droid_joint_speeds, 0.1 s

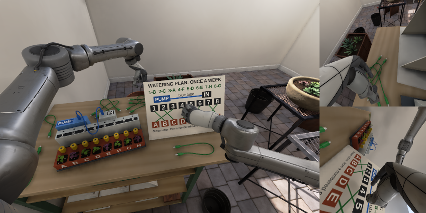R joints 40 56 -66 126 -14 -25 6, 590 -50 179, 90 24 -36, -19 97 16, 14, tips 15 29 134, 17 72 135, 7 47 80, -11 44 71. L joints 86 46 -83 63 105 -70 6, 767 243 158, -42 8 -90, -79 45 41, 12, tips 16 -31 122, 18 -71 124, 7 -47 80, -11 -44 72. Torso joints 694. Base. Head 10 42. Camera 139 14 599, 73 12 -67, 17 -99 0

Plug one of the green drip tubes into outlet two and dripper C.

[0.00, 0.00, 0.00, 0.00, 0.00, 0.00, 0.00, 0.86, 0.000, 0.000, 0.000, 0.000, 0.000, 0.000, 0.000, 0.000, 0.000, 0.000, 0.000, 0.000, -0.58, 0.52, 0.41, 0.21, 0.31, 0.49, -0.39, 0.89, 0.000, 0.000, 0.000, 0.000, 0.000, 0.000, 0.000, 0.000, 0.000, 0.000, 0.000, 0.000, 0.000, 0.000, 0.000, 0.00, 0.00, 0.00]
